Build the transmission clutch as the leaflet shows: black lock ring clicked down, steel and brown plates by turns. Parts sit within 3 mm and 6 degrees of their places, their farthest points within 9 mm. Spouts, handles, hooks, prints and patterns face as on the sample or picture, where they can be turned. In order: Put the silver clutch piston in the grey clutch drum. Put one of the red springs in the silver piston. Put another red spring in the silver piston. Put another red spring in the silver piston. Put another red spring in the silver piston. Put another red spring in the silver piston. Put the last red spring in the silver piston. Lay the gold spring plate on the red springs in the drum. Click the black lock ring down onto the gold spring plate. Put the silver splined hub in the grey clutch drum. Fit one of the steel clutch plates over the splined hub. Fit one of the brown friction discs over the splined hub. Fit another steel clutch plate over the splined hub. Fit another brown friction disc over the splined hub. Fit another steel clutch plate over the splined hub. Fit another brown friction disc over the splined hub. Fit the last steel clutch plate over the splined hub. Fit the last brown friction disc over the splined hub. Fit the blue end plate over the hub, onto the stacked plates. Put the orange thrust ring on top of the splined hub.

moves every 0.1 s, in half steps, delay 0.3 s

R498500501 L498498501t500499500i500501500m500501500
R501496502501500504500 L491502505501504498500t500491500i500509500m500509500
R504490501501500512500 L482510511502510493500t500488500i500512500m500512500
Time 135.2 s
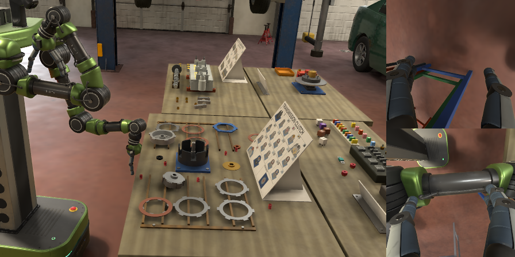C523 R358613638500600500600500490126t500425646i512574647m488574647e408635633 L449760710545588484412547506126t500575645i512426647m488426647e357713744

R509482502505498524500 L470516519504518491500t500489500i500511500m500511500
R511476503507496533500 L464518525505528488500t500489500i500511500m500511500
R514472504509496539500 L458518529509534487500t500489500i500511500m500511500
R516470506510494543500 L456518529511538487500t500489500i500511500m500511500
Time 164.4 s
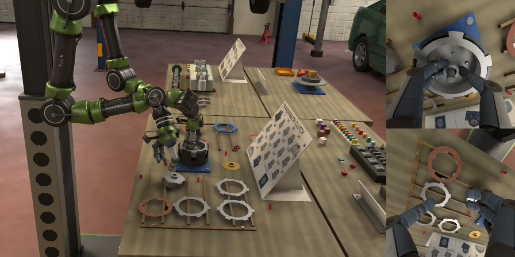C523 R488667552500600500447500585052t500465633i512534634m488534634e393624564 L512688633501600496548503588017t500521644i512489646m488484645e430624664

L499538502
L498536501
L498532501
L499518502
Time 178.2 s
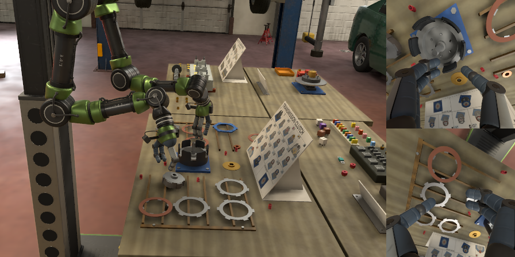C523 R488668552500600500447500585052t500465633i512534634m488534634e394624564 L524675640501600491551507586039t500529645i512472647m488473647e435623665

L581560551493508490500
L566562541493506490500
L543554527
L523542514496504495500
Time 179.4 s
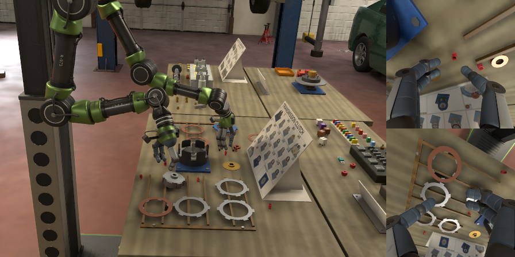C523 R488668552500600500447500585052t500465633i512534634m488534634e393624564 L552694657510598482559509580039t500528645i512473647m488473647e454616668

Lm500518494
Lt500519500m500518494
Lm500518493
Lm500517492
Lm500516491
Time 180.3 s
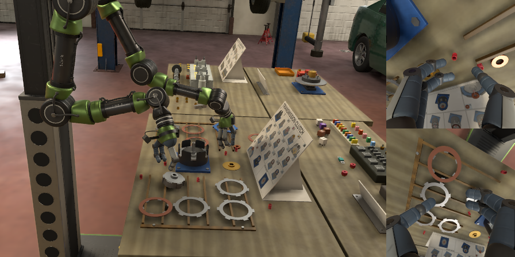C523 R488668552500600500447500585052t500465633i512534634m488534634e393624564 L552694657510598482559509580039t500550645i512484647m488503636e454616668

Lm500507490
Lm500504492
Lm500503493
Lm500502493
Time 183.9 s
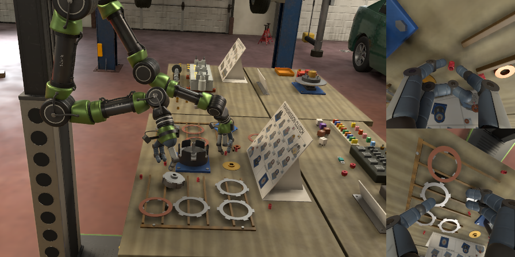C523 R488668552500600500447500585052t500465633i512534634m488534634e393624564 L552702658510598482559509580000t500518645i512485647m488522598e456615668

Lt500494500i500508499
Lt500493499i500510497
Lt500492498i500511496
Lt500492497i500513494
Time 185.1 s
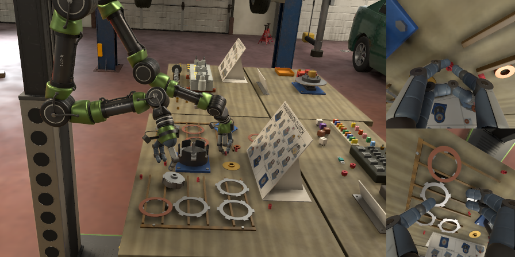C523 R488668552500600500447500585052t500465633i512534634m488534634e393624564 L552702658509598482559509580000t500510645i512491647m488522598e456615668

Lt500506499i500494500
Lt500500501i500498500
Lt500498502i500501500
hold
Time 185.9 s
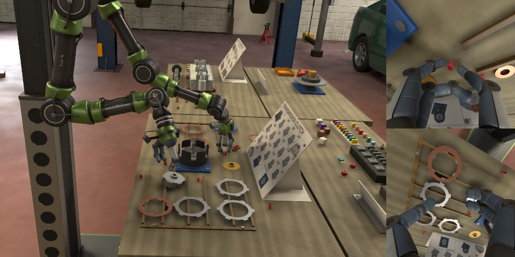C523 R488668552500600500447500585052t500465633i512534634m488534634e393624564 L552702658510598482559509580000t500520645i512484646m488522598e456615668

hold
L498476499
L498458499
L498452494
L499462490
L499476490
L500488494
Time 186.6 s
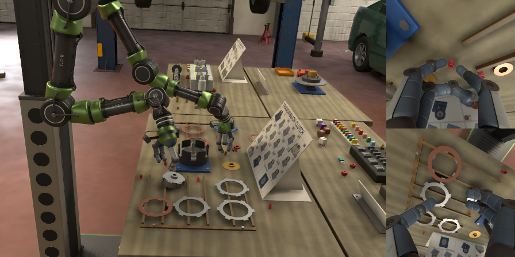C523 R488668552500600500447500585052t500465633i512534634m488534634e393624564 L552699658510598482559509580000t500519645i512484646m488522598e455615668

hold
hold
hold
hold
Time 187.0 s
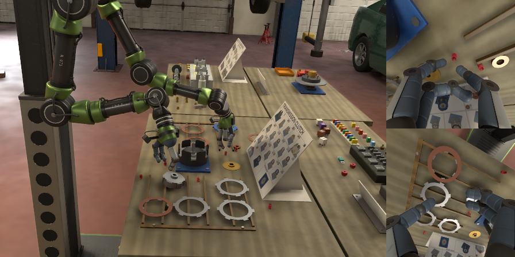C523 R488668552500600500447500585052t500465633i512534634m488534634e393624564 L552695656510598482559509580000t500519645i512484646m488522598e454616667

hold
L499512502
L501526502
L501534502
L501532502
L499526502
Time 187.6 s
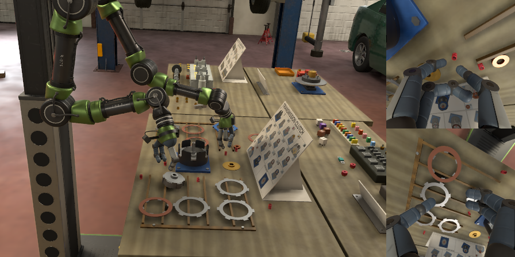C523 R488668552500600500447500585052t500465633i512534634m488534634e393624564 L552695656510598482559509580000t500519645i512484646m488522598e454616667

L498520501
L498512501
hold
hold
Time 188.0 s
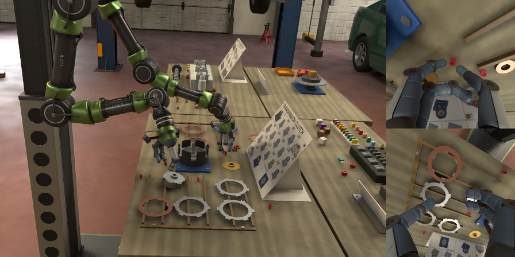C523 R488668552500600500447500585052t500465633i512534634m488534634e393624564 L552701657509598482559509580000t500519645i512484646m488522598e456614667

hold
Lt500492500i500508500
hold
hold
Li500504500
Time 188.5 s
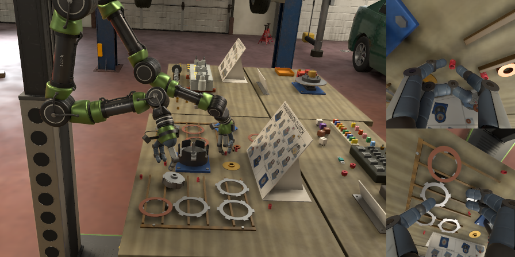C523 R488668552500600500447500585052t500465633i512534634m488534634e393624564 L552702657510598482559509580000t500519645i512484646m488522598e457614667

Lt500495500i500506500
Lt500494499i500508499
Lt500492498i500510497
Lt500492497i500512495
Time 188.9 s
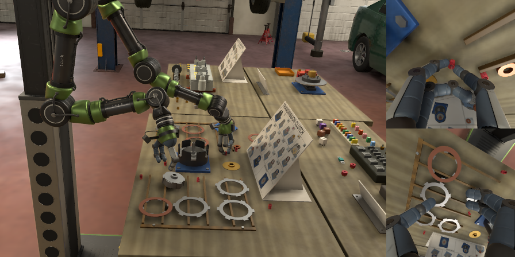C523 R488668552500600500447500585052t500465633i512534634m488534634e393624564 L552702657510598482559509580000t500513646i512489647m488522598e457614667

Lt500492496i500512494
hold
hold
hold
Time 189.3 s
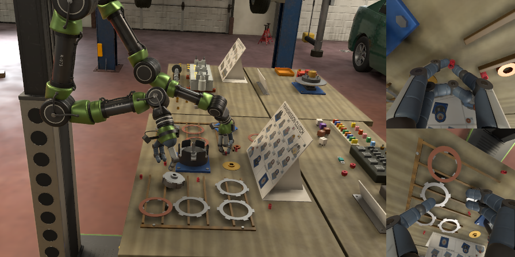C523 R488668552500600500447500585052t500465633i512534634m488534634e393624564 L552702657510598482559509580000t500511646i512490648m488522598e457614667

hold
L498482501
L498466501
L498448501500498500500
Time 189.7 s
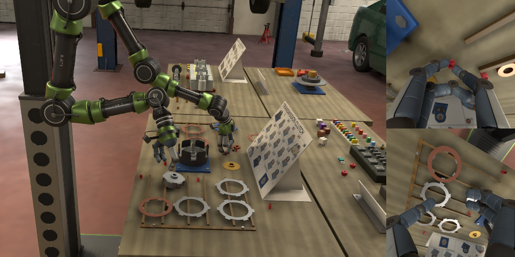C523 R488668552500600500447500585052t500465633i512534634m488534634e393624564 L552702657509598482559509580000t500510645i512490648m488522598e457614667

L493438498500496500500
L476426488500490500500
L454422478500486500500
L427430465500482500500
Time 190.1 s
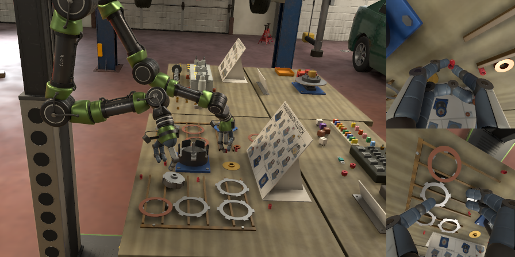C523 R488668552500600500447500585052t500465633i512534634m488534634e393624564 L552698657510598482559509581000t500510645i512490648m488522598e455615667

L408440456500480500500
L397450446500478500500
L397454440500476500500
L407452431500476500500
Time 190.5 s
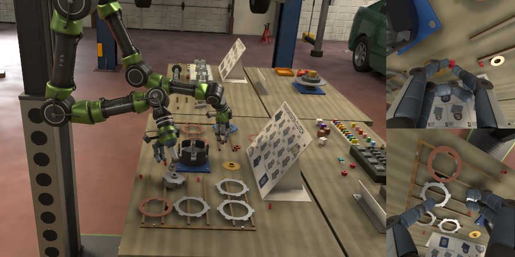C523 R488668552500600500447500585052t500465633i512534634m488534634e393624564 L546686653511598483553509585000t500510645i512490648m488522598e447619667

L419452421499476502500
L443468417499476502500
L462496419499478502500
L481534443500482500500
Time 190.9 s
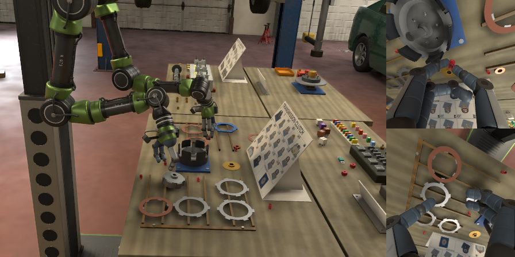C523 R488668552500600500447500585052t500465633i512534634m488534634e393624564 L529677643514598485541508591000t500510645i512490648m488522598e433624667

L490560472500486500500
L496562493500490500500
L498548499
L498528501
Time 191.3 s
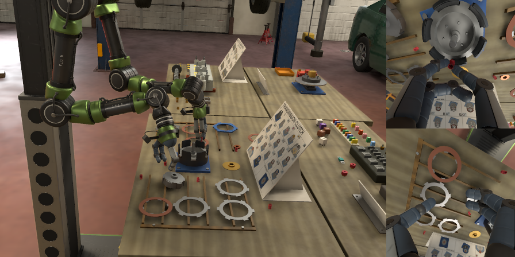C523 R488668552500600500447500585052t500465633i512534634m488534634e393624564 L522675630516598486528509595000t500510645i512490648m488522598e433623663

hold
L498504501
hold
hold
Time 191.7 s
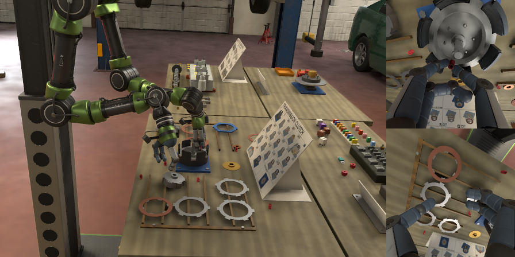C523 R488668552500600500447500585052t500465633i512534634m488534634e393624564 L521684629516598487524509597000t500510645i512490648m488522598e433623662

hold
hold
L498510501
L496522501
L496530501
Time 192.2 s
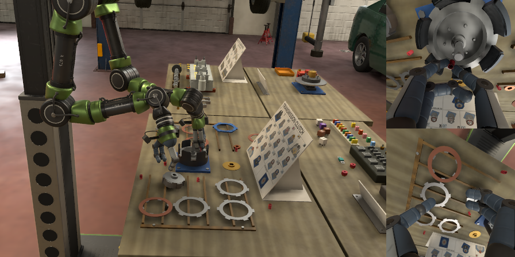C523 R488668552500600500447500585052t500465633i512534634m488534634e393624564 L521685629516598487524509597000t500510645i512490648m488522598e433623662

L496530501
L498528501
L498524501
L498522501
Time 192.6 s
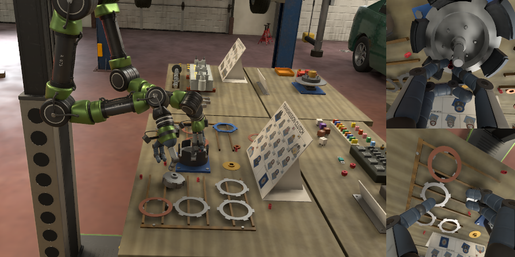C523 R488668552500600500447500585052t500465633i512534634m488534634e393624564 L521689629516598487524509597000t500510645i512490648m488522598e433623662

L499518502
L499512502
hold
hold
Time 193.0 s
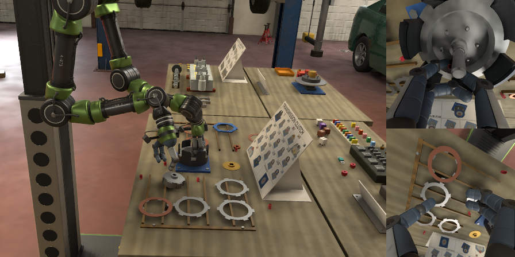C523 R488668552500600500447500585052t500465633i512534634m488534634e393624564 L521693629516598487524509597000t500510645i512490648m488522598e434623662

hold
Lt500513500i500492500
Lt500511498i500491499
Lt500510497
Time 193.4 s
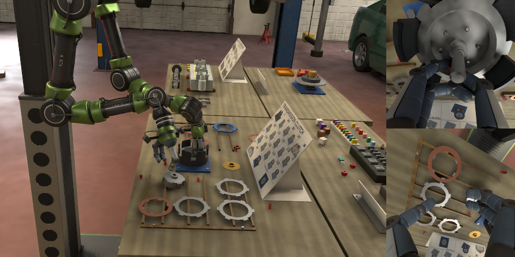C523 R488668552500600500447500585052t500465633i512534634m488534634e393624564 L521694629516598487524509597000t500510645i512490648m488522598e434623662

Lt500506499i500494500
Lt500501502i500496501
Lt500498504i500498502
Lt500493504i500500503
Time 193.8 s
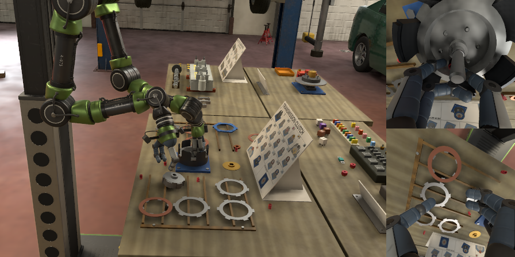C523 R488668552500600500447500585052t500465633i512534634m488534634e393624564 L521694629516598487524509597001t500520643i512484646m488522598e434623662

Lt500496501i500503502
Lt500499499i500504501
Li500506500
Li500505498
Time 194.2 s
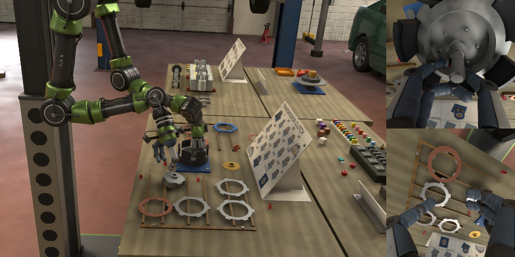C523 R488668552500600500447500585052t500465633i512534634m488534634e393624564 L521694629516598487524509597000t500518647i512482648m488522598e434623662

Li500500498
Li500497498
hold
L498496501i500497500
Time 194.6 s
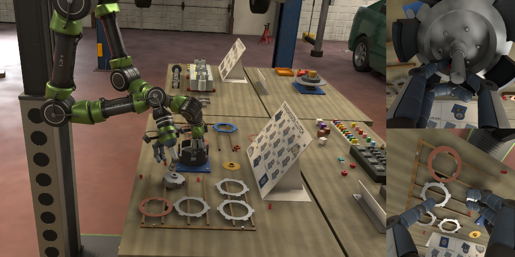C523 R488668552500600500447500585052t500465633i512534634m488534634e393624564 L521694629516598487524509597000t500518646i512488648m488522598e434623662

L498474501i500498500
L498444501
L500412500
L496392499500502500500
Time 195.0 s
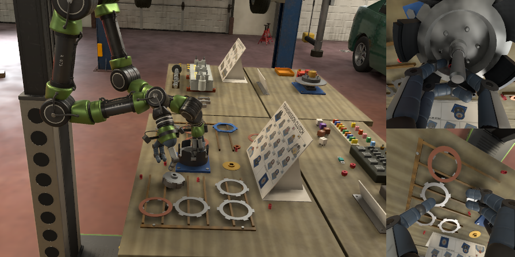C523 R488668552500600500447500585052t500465633i512534634m488534634e393624564 L521693629516598487524509597000t500519646i512485647m488522598e434623662

L470398498504510501500
L438416495507516504500
L406454492512522505500
L387488489512524505500
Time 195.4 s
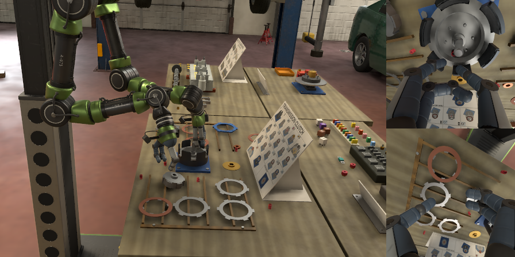C523 R488668552500600500447500585052t500465633i512534634m488534634e393624564 L521679629516598487525509596000t500519646i512484647m488522598e433623663

L376516488514526504500
L377532485512526505500
L391552483512524505500
L408570483512524505500
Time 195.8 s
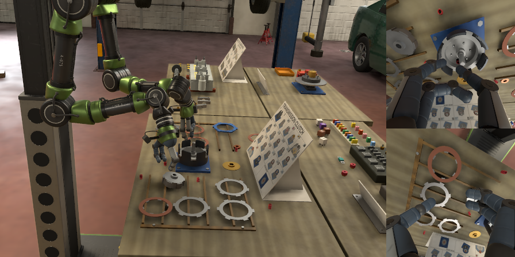C523 R488668552500600500447500585052t500465633i512534634m488534634e393624564 L505672627513599491537503593000t500519646i512484647m488522598e424625666

L437584485512522505500
L464586490509520504500
L484572496507516502500
L492552500
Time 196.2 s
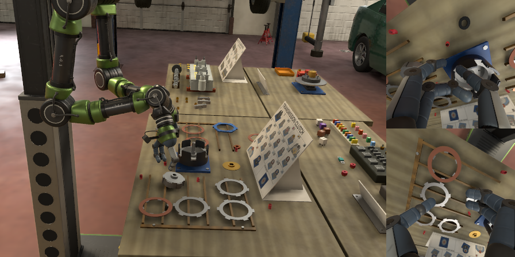C523 R488668552500600500447500585052t500465633i512534634m488534634e394624564 L486684624509600498551497586000t500519646i512484647m488522598e413627673

L496530501502506501500
hold
L498504501
hold
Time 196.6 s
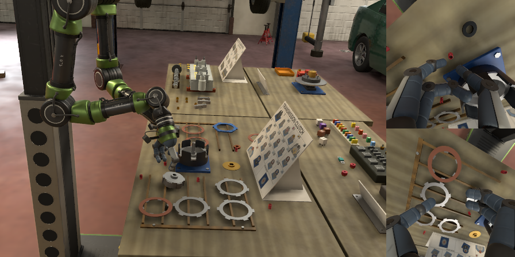C523 R488668552500600500447500585052t500465633i512534634m488534634e394624564 L484694624508600501557495582000t500519646i512484647m488522598e413627673

L498500501
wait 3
L498514501
L496528501
L496536501
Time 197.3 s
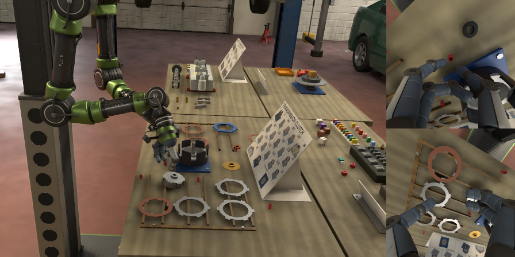C523 R488668552500600500447500585052t500465633i512534634m488534634e394624564 L484695624507600502558495581000t500519646i512484647m488522598e413627672

L496532501
L498526501
L498520501
hold
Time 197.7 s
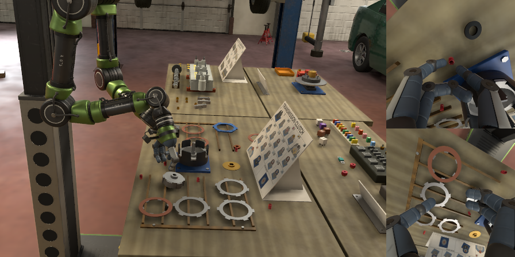C523 R488668552500600500447500585052t500465633i512534634m488534634e394624564 L484699624507600502558495581000t500519646i512484647m488522598e414627672

hold
L498500501
hold
hold
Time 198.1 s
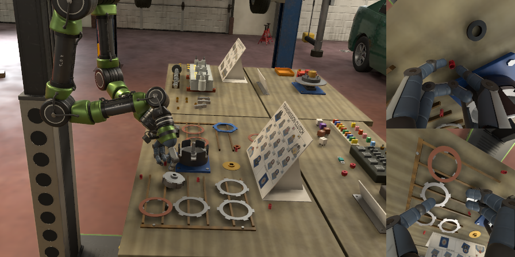C523 R488668552500600500447500585052t500465633i512534634m488534634e394624564 L484703624507600501558495581000t500519646i512484647m488522598e414627671

Lt500492500i500508500
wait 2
Li500504500
Lt500496499i500507498
Lt500494498i500510497
Lt500493497i500512496
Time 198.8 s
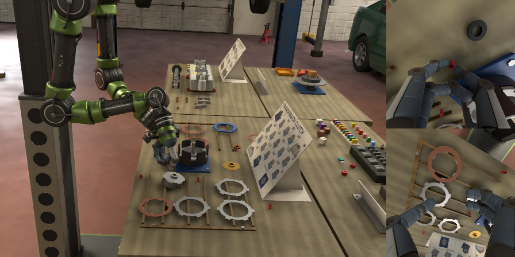C523 R488668552500600500447500585052t500465633i512534634m488534634e394624564 L484703624507600501558495581000t500513646i512489647m488522598e414627671

Lt500492497i500513495
Lt500491496i500515493
Lt500490496
hold
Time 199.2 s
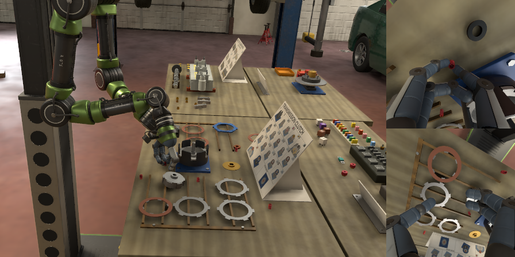C523 R488668552500600500447500585052t500465633i512534634m488534634e394624564 L484703624507600501558495581000t500512646i512490648m488522598e414627671

hold
L498484501
L498468501
L498450501
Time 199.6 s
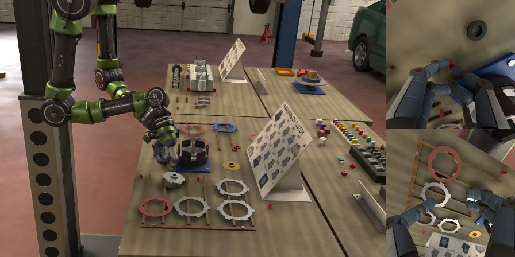C523 R488668552500600500447500585052t500465633i512534634m488534634e394624564 L484703624507600501558495581000t500511646i512490647m488522598e414627671

L501440502500498500500
L508426506500492500500
L520416513500488500500
L539408520500484500500
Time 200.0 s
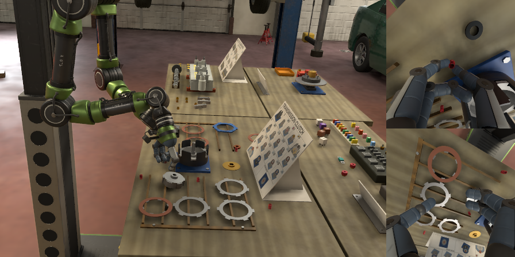C523 R488668552500600500447500585052t500465633i512534634m488534634e394624564 L484698624507600501558495581000t500511646i512490647m488522598e414627672

L554404528500480500500
L566404535500478500500
L574412539500478500500
L579436544500480500500
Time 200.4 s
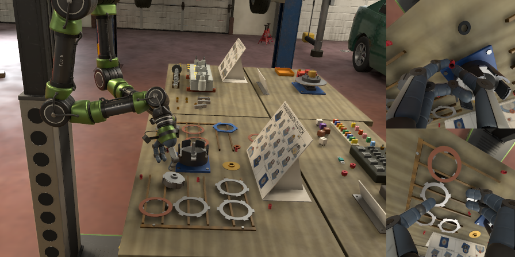C523 R488668552500600500447500585052t500465633i512534634m488534634e394624564 L488683626507600502552495585000t500511645i512491647m488522598e415626671

L579470542502480499500
L557524531502480499500
L530570516502480499500
L508592506499486498500
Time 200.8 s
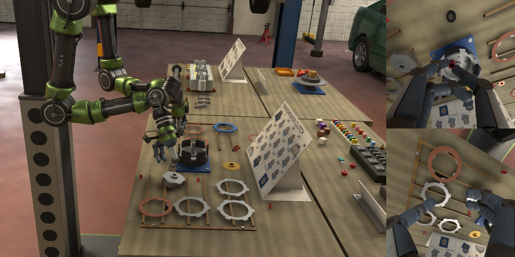C523 R488668552500600500447500585052t500465633i512534634m488534634e394624564 L500670632507600502542495591000t500511645i512491647m488522598e421626667

L499590502499490498500
L496570501
L496548501
L498526501
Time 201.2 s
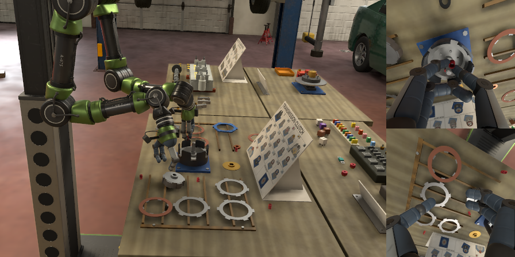C523 R488668552500600500447500585052t500465633i512534634m488534634e393624564 L507680635506600503531495595000t500511645i512491647m488522598e426625665

L498512501
hold
Lt500501500i500502499
Li500503498
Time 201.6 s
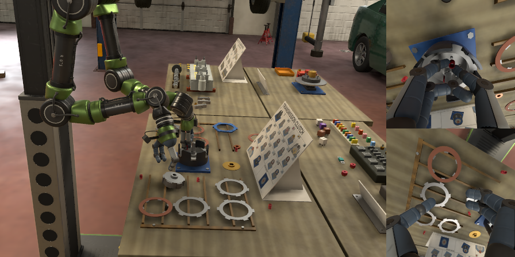C523 R488668552500600500447500585052t500465633i512534634m488534634e393624564 L507688636507600503529495595000t500511645i512491647m488522598e427625665

Li500505497m500500501
Lt500498500i500507496
Lt500496499i500509495
Lt500493499i500509496m500500502
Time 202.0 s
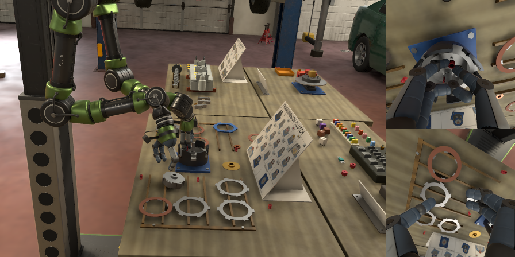C523 R488668552500600500447500585052t500465633i512534634m488534634e393624564 L507689635507600503529495595000t500513646i512490647m488522597e427625665

hold
hold
hold
L498510501
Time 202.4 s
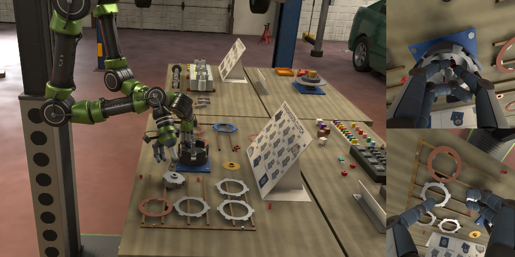C523 R488668552500600500447500585052t500465633i512534634m488534634e393624564 L507689635507600503529495595000t500513646i512492646m488522597e427625665

L499520502t500498497i500501501m500499499
L499526502t500497496m500499499
L501526502t500496495i500503502m500498499
L501520502t500495496i500506500
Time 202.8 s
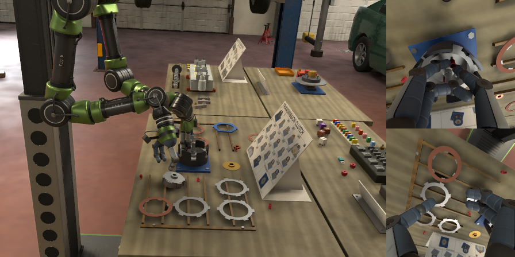C523 R488668552500600500447500585052t500465633i512534634m488534634e393624564 L507689636507600503529495595000t500512647i512491646m488523597e427625665

L502516501i500509498
Lt500497501i500511495m500499503
hold
Lt500502504i500502497m500501503
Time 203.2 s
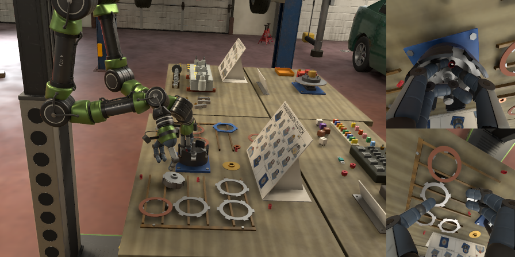C523 R488668552500600500447500585052t500465633i512534634m488534634e394624564 L507693636507600503529495595000t500510643i512489649m488521596e427625664

L500502500t500502503i500500497m500502503
Lt500501503i500499498m500502504
Lt500499501i500501497
Lt500513500i500491499
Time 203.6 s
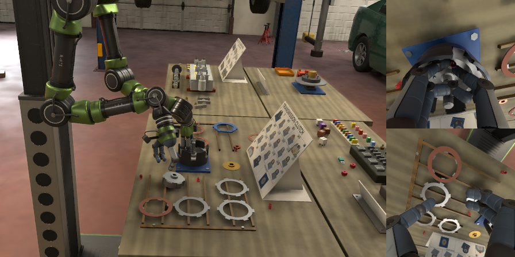C523 R488668552500600500447500585052t500465633i512534634m488534634e394624564 L507694636507600503529495595000t500511645i512491648m488521597e427625664

Lt500509497m500499501
Lt500509497i500488501m500498499
Lt500503498i500483504m500497497
Lt500500501i500482505m500497497
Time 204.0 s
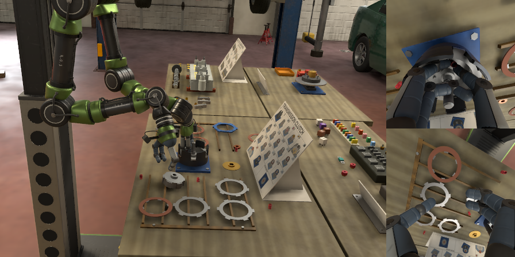C523 R488668552500600500447500585052t500465633i512534634m488534634e394624564 L507694636507600503529495595000t500514648i512491645m488523599e427625664

Li500484504m500497496
Lt500497502i500486504m500499497
Lt500496502i500489504m500502499
Lt500496501i500491504m500505501
